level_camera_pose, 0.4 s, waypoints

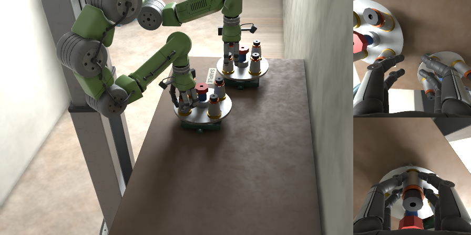R -44 865 1145, 0 100 0, -55 -1 83, 19, tips 20 -14 145, 18 21 146, -18 20 146, -18 -18 146. L 145 782 1309, 0 100 0, -13 0 -99, 33, tips 19 25 147, 18 -24 147, -18 -24 147, -18 24 147. Base. Camera 960, -5 63 78, 100 8 0
R489716536500600500445499583019t500500500i500500500m500500500r500500500 L536695577500600500487500401033t500500500i500500500m500500500r500500500 B500500500

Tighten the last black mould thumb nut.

R489716535500600500444500583005t498523487i500457475m500459475r500541475
